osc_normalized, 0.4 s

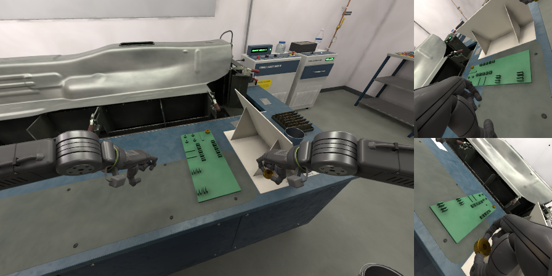R 427 -184 937, 0 0 -100, 87 50 0, 13, tips 14 21 91, 15 56 92, 6 37 53, -8 36 47, -18 35 42. L 426 185 937, 0 0 -100, -87 50 0, 22, tips 14 -15 91, 14 -64 91, 5 -37 63, -8 -34 55, -18 -33 50. Base. Head 0 40. Camera 139 -1 1329, 76 0 -65, 0 -100 0

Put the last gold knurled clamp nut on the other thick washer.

[-0.003, -0.004, 0.000, 0.000, 0.000, 0.000, 1.00, 0.000, 0.000, 0.000, 0.000, 0.000, 0.000, 0.000, 0.000, 0.000, 0.000, 0.000, 0.000, 0.000, 0.000, 0.000, -0.003, -0.004, 0.002, 0.000, 0.000, 0.000, 0.45, 0.000, 0.000, 0.000, 0.000, 0.000, 0.000, 0.000, 0.000, 0.000, 0.000, 0.000, 0.000, 0.000, 0.000, 0.000, -0.212, -0.311, -0.287, 0.000, 0.000]
